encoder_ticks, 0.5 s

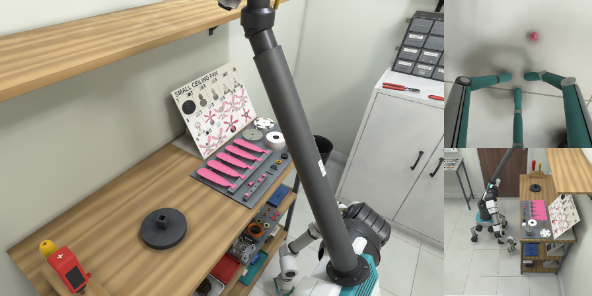R joints 53 45 -86 65 -131 32 59, 377 -305 14, 0 0 -100, -96 28 1, 26, tips 0 -19 200, 17 10 199, -17 10 200. Torso joints 20. Base. Camera 160 409 1544, 52 -59 -61, -75 -66 0
2647,2555,1066,2791,558,2407,2718,26,0,-19,200,17,10,199,-17,10,200,20,0,0,2048

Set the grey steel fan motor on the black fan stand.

2659,2613,1057,2863,553,2420,2736,26,0,-20,200,17,9,199,-17,9,200,20,0,0,2048
